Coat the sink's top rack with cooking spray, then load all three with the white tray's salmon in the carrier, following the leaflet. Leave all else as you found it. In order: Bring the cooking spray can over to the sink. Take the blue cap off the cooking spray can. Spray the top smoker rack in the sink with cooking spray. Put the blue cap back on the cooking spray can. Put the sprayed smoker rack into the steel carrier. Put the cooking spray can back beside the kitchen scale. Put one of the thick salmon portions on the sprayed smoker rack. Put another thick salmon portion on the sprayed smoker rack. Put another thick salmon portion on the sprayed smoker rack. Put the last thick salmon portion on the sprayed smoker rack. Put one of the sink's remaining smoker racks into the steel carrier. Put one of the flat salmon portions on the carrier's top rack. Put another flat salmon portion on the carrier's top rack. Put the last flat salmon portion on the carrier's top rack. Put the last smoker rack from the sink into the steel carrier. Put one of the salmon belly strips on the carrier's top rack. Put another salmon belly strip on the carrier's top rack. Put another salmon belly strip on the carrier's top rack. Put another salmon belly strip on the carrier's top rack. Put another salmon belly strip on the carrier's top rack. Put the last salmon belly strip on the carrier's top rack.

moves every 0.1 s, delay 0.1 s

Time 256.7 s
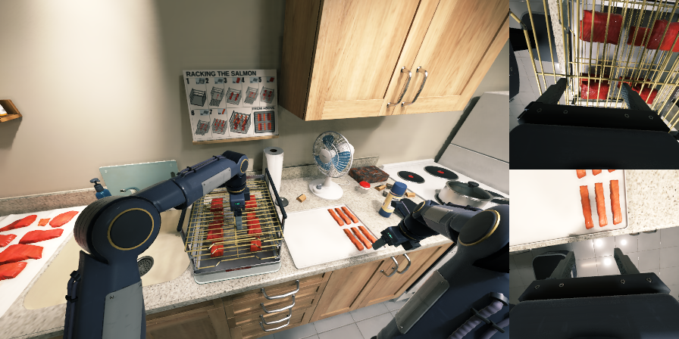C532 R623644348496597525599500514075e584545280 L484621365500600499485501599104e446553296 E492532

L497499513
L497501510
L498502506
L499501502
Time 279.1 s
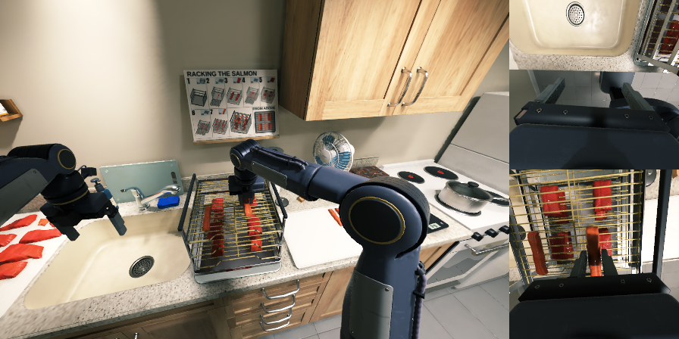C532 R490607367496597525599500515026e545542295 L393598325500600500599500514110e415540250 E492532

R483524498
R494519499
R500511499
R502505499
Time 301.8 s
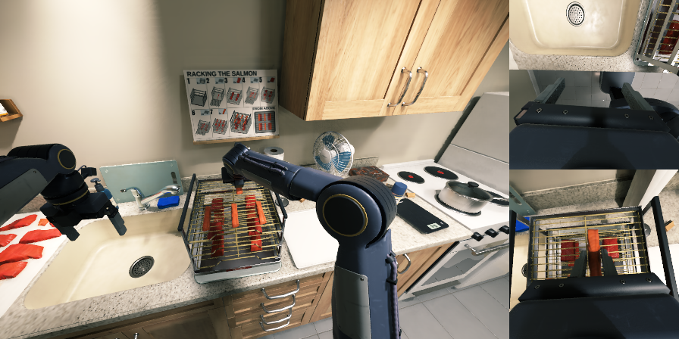C532 R480603393491580559599500516026e538546300 L393598325500600500599500514110e415540250 E492532

R450511510
R452511510
R458513509
R474519505
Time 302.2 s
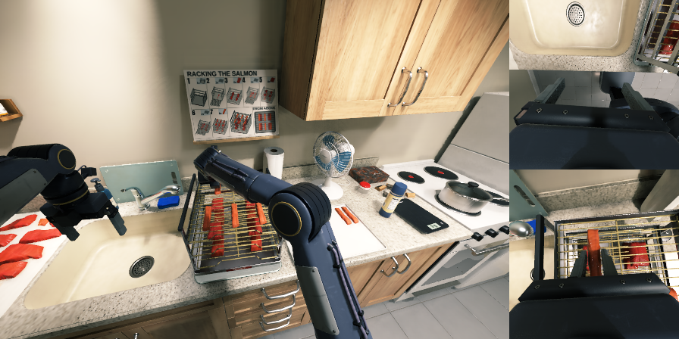C532 R458608397491580559599500516026e519557308 L393598325500600500599500514110e415540250 E492532

R489523502
R499518500
R502512499
hold
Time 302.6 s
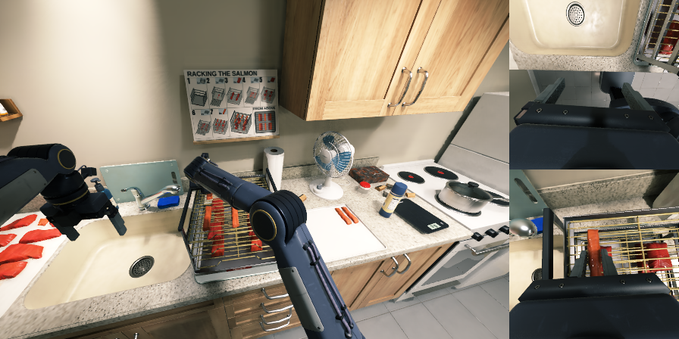C532 R450617399491580559599500516026e513563310 L394598325500600500599500514110e416540250 E492532

R501501499
R501500499500501500500
hold
hold
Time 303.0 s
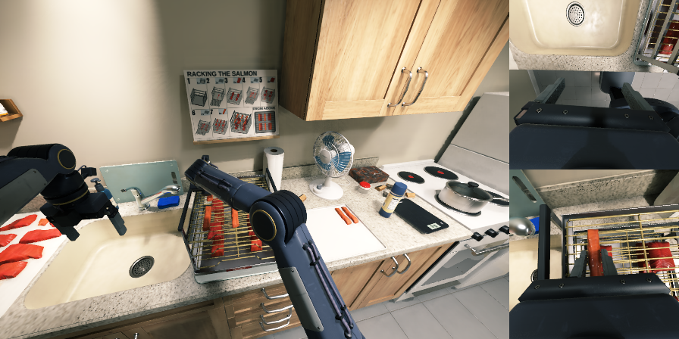C532 R450618399491580559599500515026e512563310 L394598325500600500599500514110e415540250 E492532

R501500499500500500515
hold
hold
hold
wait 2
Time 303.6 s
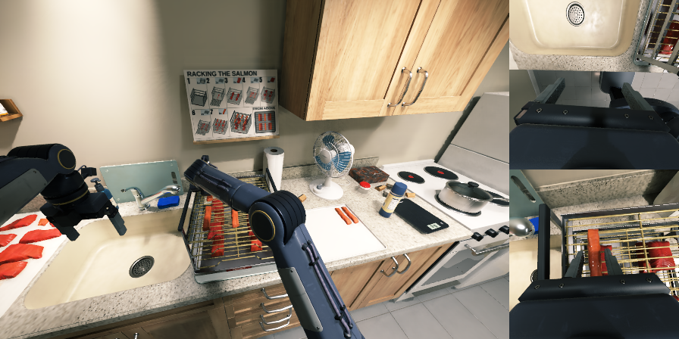C532 R450619399492580559599499515041e512563310 L394598325500600500599500514110e415540250 E492532

R502496499
R502484497
R506471494
R523469495
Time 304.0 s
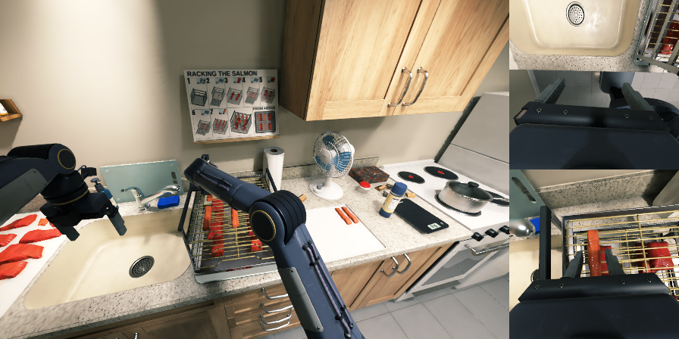C532 R451616399492580559599499515041e513562310 L394598325500600500599500514110e415540250 E492532

R543474499499499500500
R555482503498499500500
R560485503498500500500
R563486503498500500500
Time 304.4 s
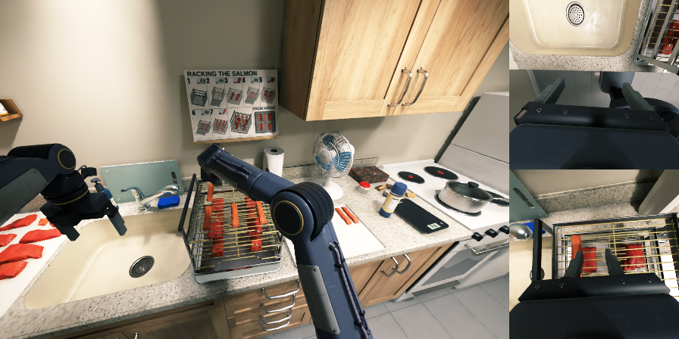C532 R466605399491581558599500516041e525554307 L394598325500600500599500514110e415540250 E492532

R563486503498499499500
R561486503498499499500
R562487503498500500491
R562490502497500500500
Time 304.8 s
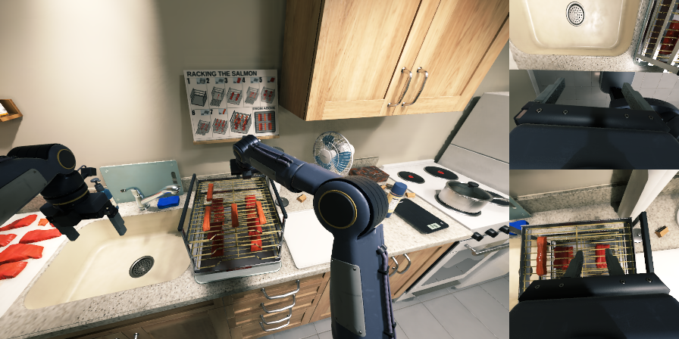C532 R493599401491582556599499517041e543547303 L393598325500600500599500514110e415540250 E492532

R562493501496499499500
R563498500496499499500
R562504499496499499500
R560514499497499499500
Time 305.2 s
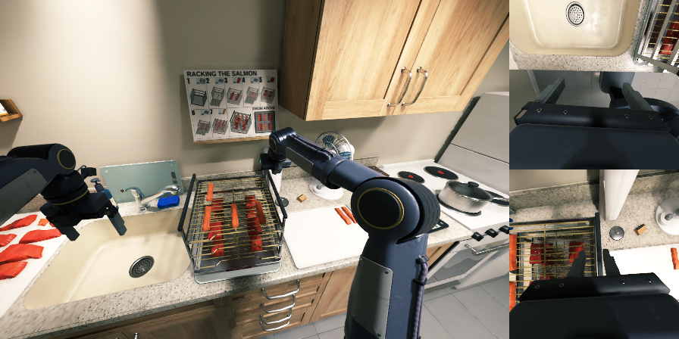C532 R520597402491585552598500518032e557545299 L393598325500600500599500514110e415540250 E492532

R558523499498499500500
R556529500498500500500
R555531500
R554533500499500499500
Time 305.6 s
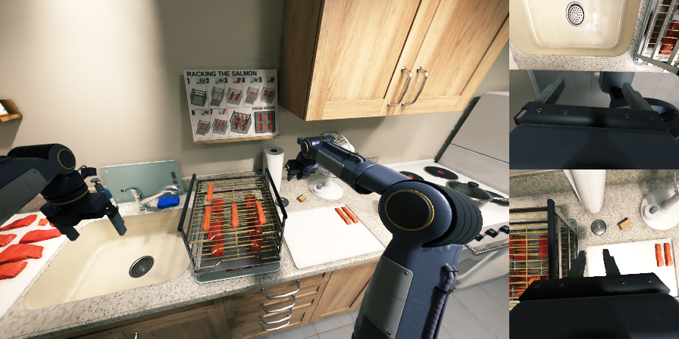C532 R545605402490587548598500519032e568546297 L393598325500600500599500514110e415540250 E492532

R554532500
R553531500499499500500
R554532499498499500500
R553531500
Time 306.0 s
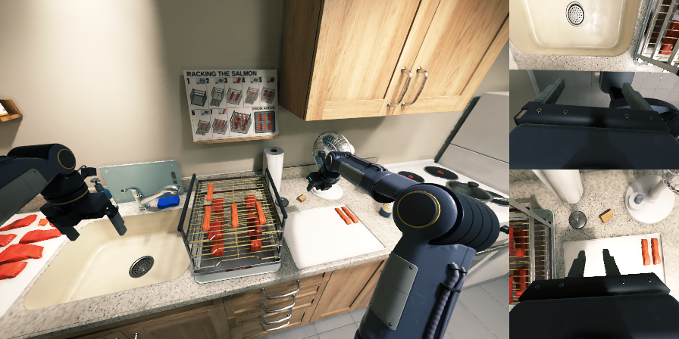C532 R569620402491588547598500520032e576550298 L393598325500600500599500514110e415540250 E492532

R554532500499500499500
R554533500499500499500
R552532500
R554532500499500500500
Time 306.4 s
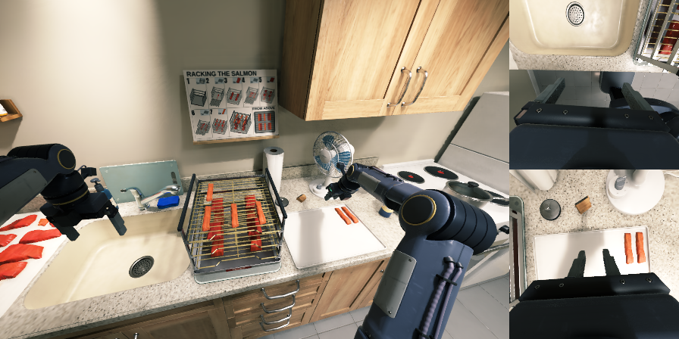C532 R592634403491589545598500521032e585558303 L393598325500600500599500514110e415540250 E492532

R551530500
R546529501499500499500
R535526502
R519522504
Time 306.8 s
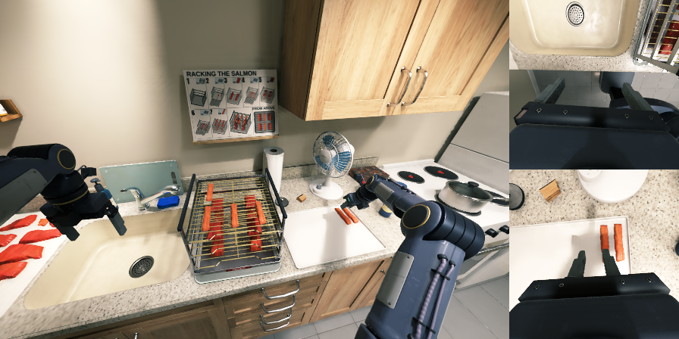C532 R614649404491590543598500521032e594570308 L393598325500600500599500514110e415540250 E492532

R507519506500500500500
R501518508
R498516507
R498509504
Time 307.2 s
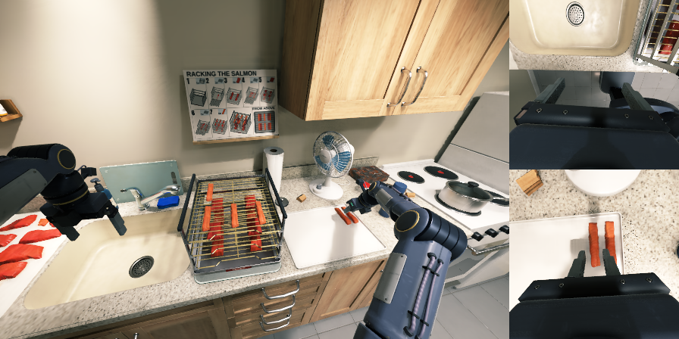C532 R620658407490590543598500521032e597579313 L393598325500600500599500514110e415540250 E492532

hold
hold
hold
hold
R498508503501500500500
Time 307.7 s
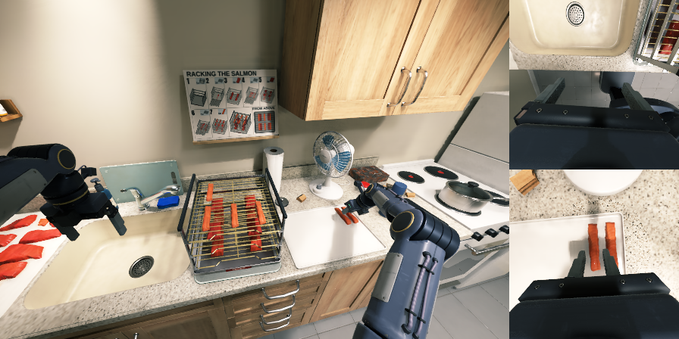C532 R619661408491590543598500521032e597581314 L393598325500600500599500514110e415540250 E492532

R497516506502501500500
R498518507
R498515507
R498512506
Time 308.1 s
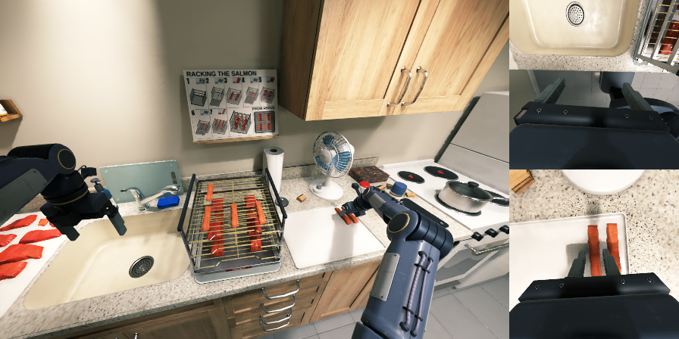C532 R619667410491589544598500520032e598585316 L393598325500600500599500514110e415540250 E492532

R498510504
R499505502
hold
hold
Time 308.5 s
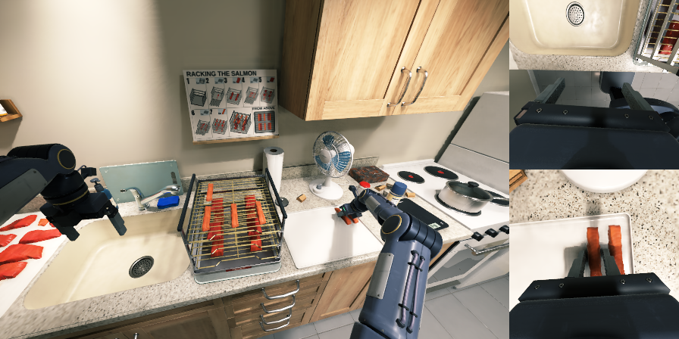C532 R618671413491589544598500520032e597589318 L393598325500600500599500514110e415540250 E492532

R499499498500500500497
hold
hold
R500499499500500500497
R500499499500500500497
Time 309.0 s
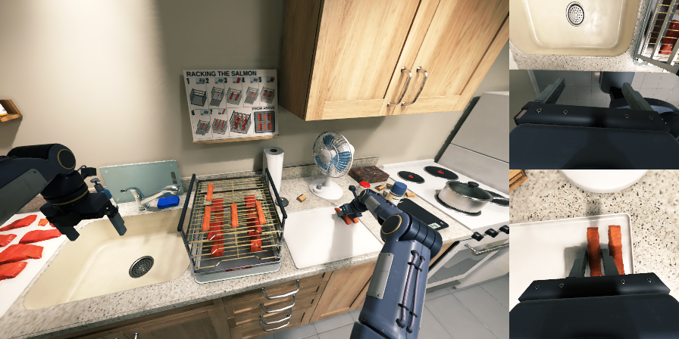C532 R618671412491589544598500520029e597589318 L393598325500600500599500514110e415540250 E492532

hold
R499499499500500500497
hold
hold
R500499499500500500497
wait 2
R500491499
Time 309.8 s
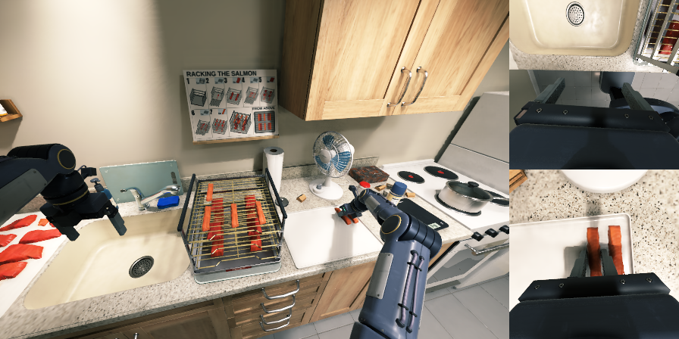C532 R618671413491589544598500520026e597589319 L393598325500600500599500514110e415540250 E492532

R499482499
R495470498
R489464497
R476462495
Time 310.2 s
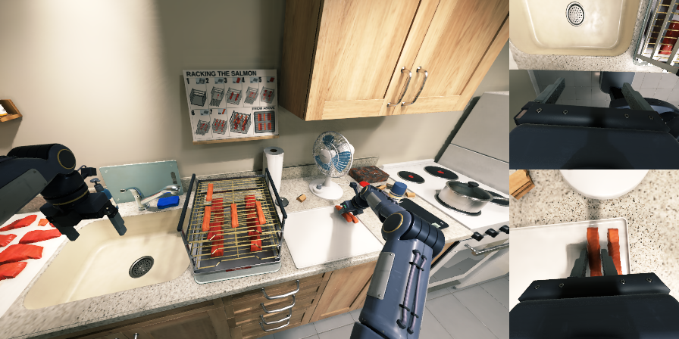C532 R617664412491589544598500520026e596585317 L393598325500600500599500514110e415540249 E492532

R464465493
R458466492
R457467492
R458467492e484474487
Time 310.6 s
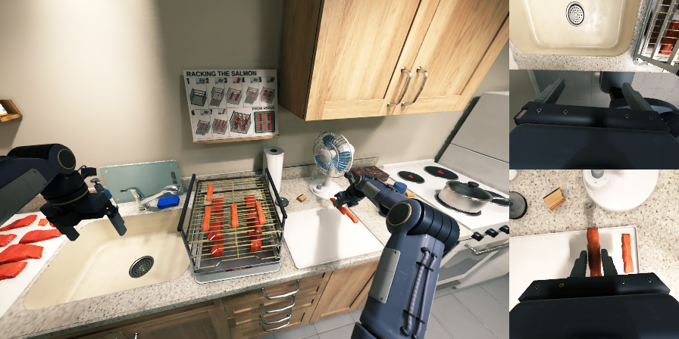C532 R603649410491589544598500520026e590570312 L393598325500600500599500514110e415540250 E492532

R458467492
R457467492
R456466492
R458468492
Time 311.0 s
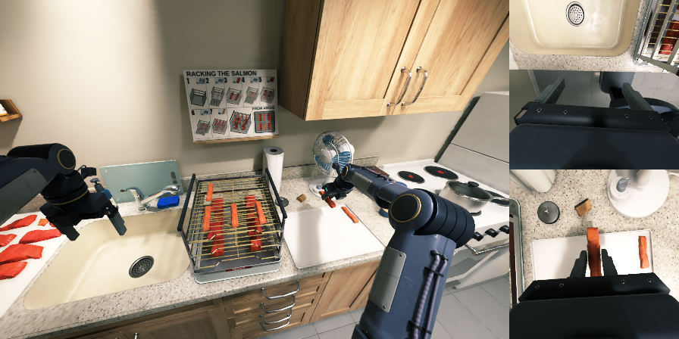C532 R585634407491589544598500520026e582559306 L393598325500600500599500514110e415540250 E492532

R458467493
R458467493
R458467492
R458468492
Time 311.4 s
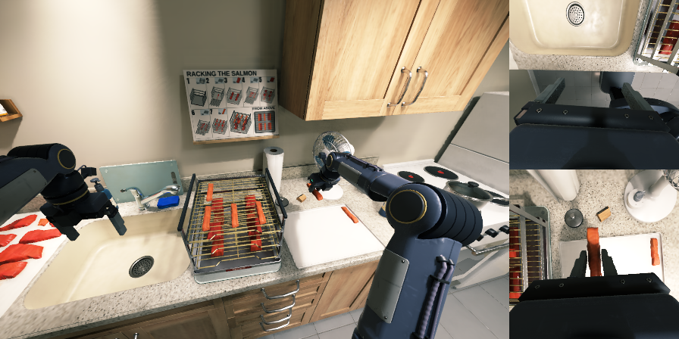C532 R566620404491589544598500520026e574551301 L393598325500600500599500514110e415540250 E492532

R458468492
R457468493
R457469494
R453473496500501500500
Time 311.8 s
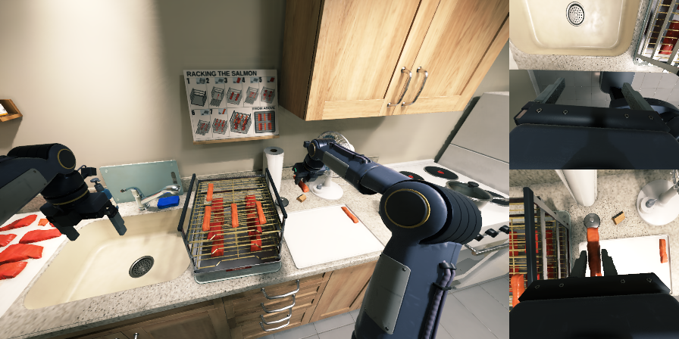C532 R548606401491589544598500520026e567547298 L393598325500600500599500514110e415540250 E492532

R452479499500502500500
R449485502500502500500
R449491504500503500500
R448498505501503500500
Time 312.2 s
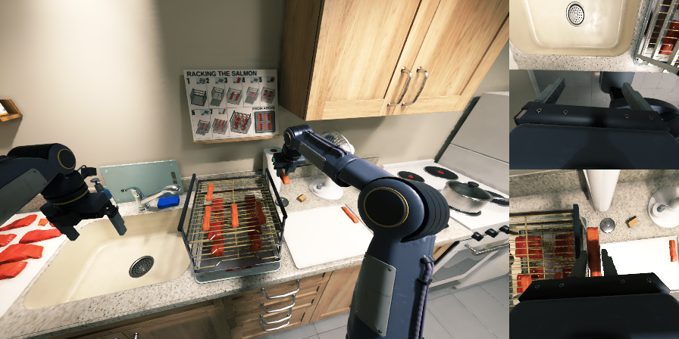C532 R526597401492589544598499518026e558547301 L393598325500600500599500514110e415540250 E492532

R448504504501502501500
R449511502
R450516501500500500500
R451518501
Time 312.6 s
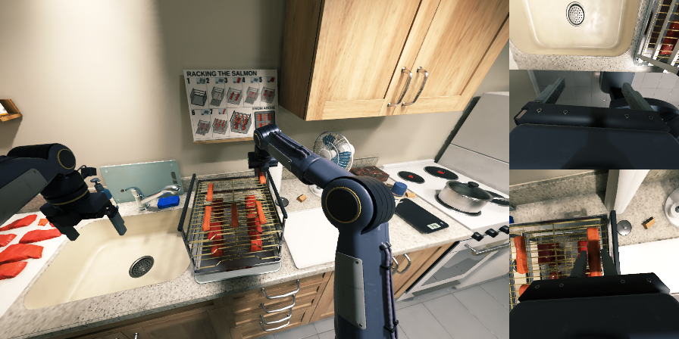C532 R503599403494589545599500515026e544550307 L393598325500600500599500514110e415540250 E492532

R452519501
R455519500
R460520500
R475523500
